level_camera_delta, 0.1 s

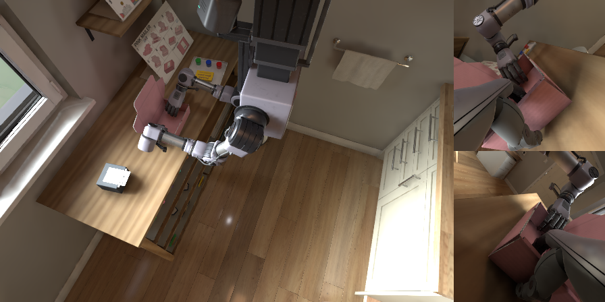R -316 1268 939, -29 96 2, -32 -8 -94, 50, tips 15 14 124, 23 80 126, 5 79 125, -14 80 122, -35 80 110. L -383 1263 755, -18 96 21, -31 15 -94, 47, tips 15 -16 124, 23 -79 126, 5 -78 125, -14 -78 122, -35 -78 109. Base. Camera 1286, -2 88 47, 100 2 0

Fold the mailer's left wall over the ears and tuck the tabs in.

R503511497501500499485t502505500i500501500m500501500r500501500l500501500 L501503498499500500499t500500500i500503500m500500500r500500500l500500500
